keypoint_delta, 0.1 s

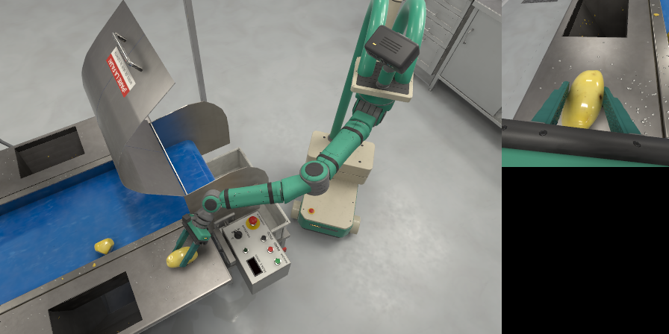R -283 1308 451, -50 67 -55, -55 25 80, 61. Camera 2309, 0 83 56, 100 0 0

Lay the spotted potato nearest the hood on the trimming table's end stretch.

R499513499492503508504498493
